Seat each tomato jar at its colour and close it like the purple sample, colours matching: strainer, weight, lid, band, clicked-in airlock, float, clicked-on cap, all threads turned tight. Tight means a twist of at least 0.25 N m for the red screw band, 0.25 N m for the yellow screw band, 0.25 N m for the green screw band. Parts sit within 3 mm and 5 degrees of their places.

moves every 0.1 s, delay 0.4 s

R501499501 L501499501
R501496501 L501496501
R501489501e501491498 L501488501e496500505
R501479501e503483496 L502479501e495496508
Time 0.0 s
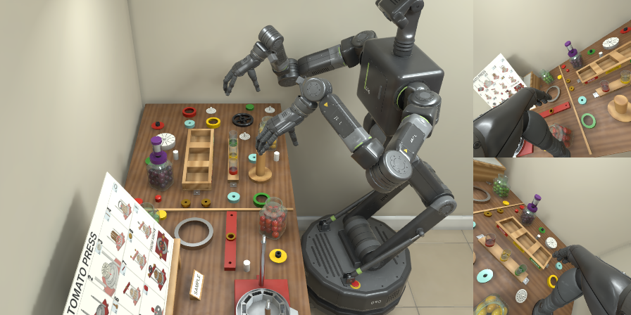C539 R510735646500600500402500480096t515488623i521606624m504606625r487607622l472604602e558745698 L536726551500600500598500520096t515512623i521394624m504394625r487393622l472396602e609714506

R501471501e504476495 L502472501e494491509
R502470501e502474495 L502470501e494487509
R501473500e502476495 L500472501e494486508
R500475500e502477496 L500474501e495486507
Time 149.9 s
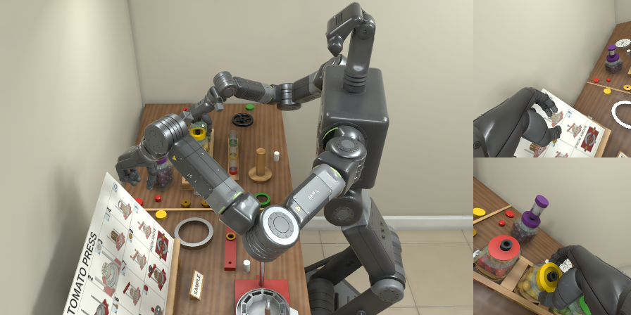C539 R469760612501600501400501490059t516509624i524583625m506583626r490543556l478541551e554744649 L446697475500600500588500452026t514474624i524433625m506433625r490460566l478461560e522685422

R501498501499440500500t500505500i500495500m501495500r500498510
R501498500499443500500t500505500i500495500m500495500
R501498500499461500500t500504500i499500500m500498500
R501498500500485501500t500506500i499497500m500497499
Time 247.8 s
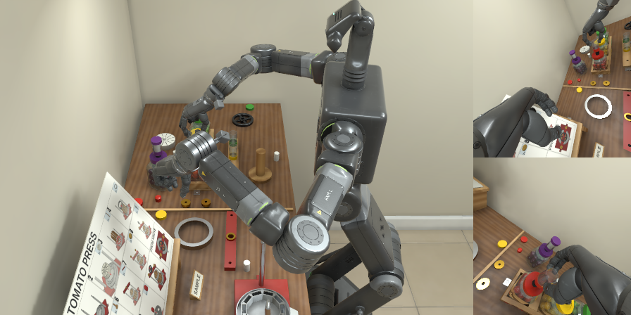C539 R469740584498600497400498502023t514528624i523567625m506566625r490543555l478542551e529707655 L466711483500600500572500430026t514474624i524433625m506433625r490460566l478461560e538688418

hold
hold
hold
Rt506543477i497475490m499478489
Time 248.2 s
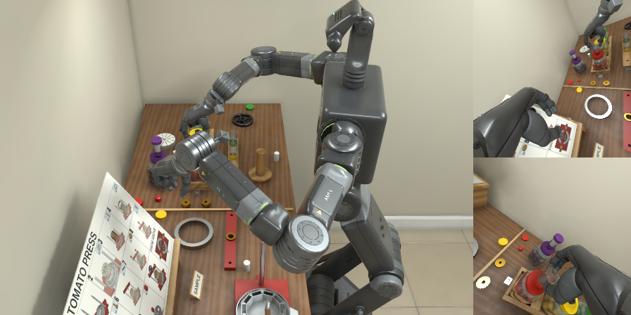C539 R469744584498600497400498502023t514528624i523567625m506566625r490543555l478542551e530709655 L466711484500600500572500430026t514474624i524433625m506433625r490460566l478461560e538688418

R501503501t507546475i497473489m499476488
Rt507548474i497472489m500474488
R502504501i496471488
R502506501
R502509501t509548473i492475489m502475487
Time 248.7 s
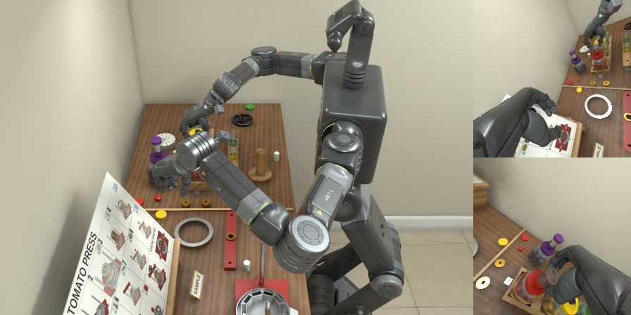C539 R469744584498600497400498502022t514529624i523567625m504565624r490543555l478542551e530709656 L466711483500600500572500430026t514474624i524433625m506433625r490460566l478461560e538688418

R502511502
R503513503e502502501
R503515503
R503517502
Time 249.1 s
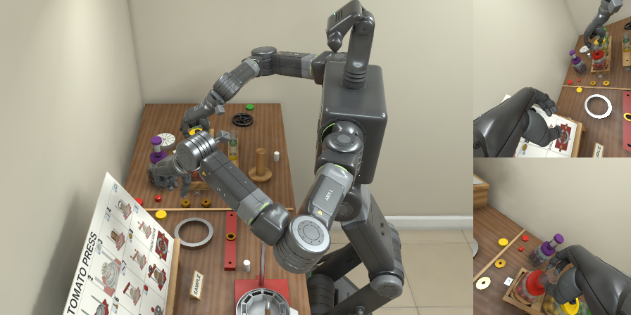C539 R469745583497600497400497502021t513529624i523566625m502564625r490543555l478542551e530709656 L466711483500600500572500430026t514474624i524433625m506433625r490460566l478461560e538688418

R503518502
R503519502
hold
hold
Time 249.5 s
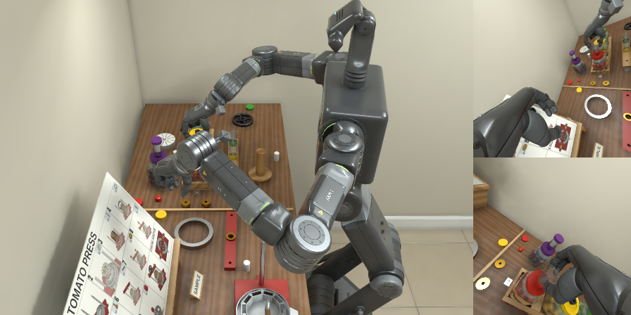C539 R469745584496600497400496502021t515529624i522566625m503564625r490543555l478542551e530709656 L467711483500600500572500430026t514474624i524433625m506433625r490460566l478461560e538688418

hold
R501508503
R500499503
R499496502
R500495502
hold
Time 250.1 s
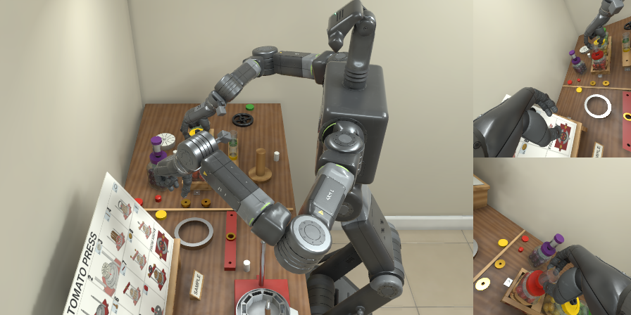C539 R469745583496600497400496501021t515529624i522567625m503564625r490543555l478542551e531709656 L467711483500600500572500430026t514474624i524433625m506433625r490460566l478461560e538688418

hold
hold
R501494501
R501493501500499500500
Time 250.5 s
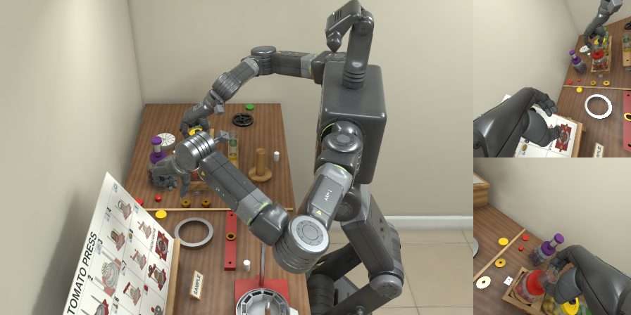C539 R469745584499600497400499501022t515529624i522567625m503564625r490543555l478542551e530708656 L466711483500600500572500430026t514474624i524433625m506433625r490460566l478461560e538688418

R501493501500495501500
R501493501500492501500
R502495501500493501500
R501497501
